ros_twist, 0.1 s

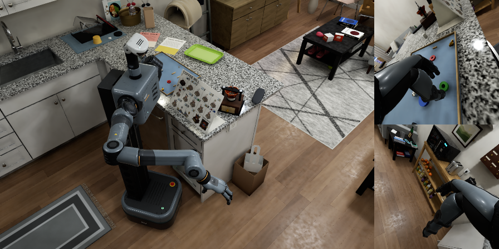R 627 -446 315, 0 0 -100, 100 7 0, 96, tips 16 -13 122, 29 106 123, 6 107 124, -18 107 121. L -194 658 60, 0 0 -100, -100 2 0, 44, tips 17 -17 123, 26 -77 124, 6 -77 125, -13 -40 67. Base. Camera 739 -1152 1494, -23 66 -71, 95 30 -2

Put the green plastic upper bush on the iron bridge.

right_twist: {linear: {x: 0.000, y: 0.000, z: 0.000}, angular: {x: 0.00, y: 0.00, z: 0.00}}
right_gripper: {position: 0.096}
right_thumb: {thumb_x: 0.000, thumb_y: 0.000, thumb_z: 0.000}
right_index: {index_x: 0.000, index_y: 0.000, index_z: 0.000}
right_middle: {middle_x: 0.000, middle_y: 0.000, middle_z: 0.000}
right_ring: {ring_x: 0.000, ring_y: 0.000, ring_z: 0.000}
left_twist: {linear: {x: 0.000, y: 0.000, z: 0.000}, angular: {x: 0.00, y: 0.00, z: 0.00}}
left_gripper: {position: 0.044}
left_thumb: {thumb_x: 0.000, thumb_y: 0.000, thumb_z: 0.000}
left_index: {index_x: 0.000, index_y: 0.000, index_z: 0.000}
left_middle: {middle_x: 0.000, middle_y: 0.000, middle_z: 0.000}
left_ring: {ring_x: 0.000, ring_y: 0.000, ring_z: 0.000}
cmd_vel: {linear: {x: 0.000, y: 0.000}, angular: {z: 0.00}}
